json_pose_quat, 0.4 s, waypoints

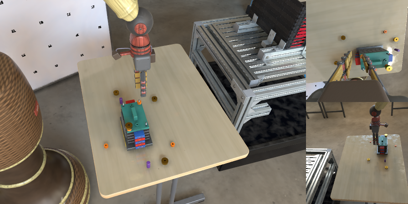R 612 -42 867, 1 0 -100, -1 -100 0, 36. Camera 512 -713 1538, 14 66 -74, 98 -20 1
{"arm": {"position": [0.612, -0.042, 0.867], "rotation": [0.002, -1.000, 0.004, -0.004], "gripper": 0.036}}

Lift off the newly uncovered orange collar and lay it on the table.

{"arm": {"position": [0.595, -0.061, 0.865], "rotation": [-0.002, -0.993, 0.114, -0.004]}}
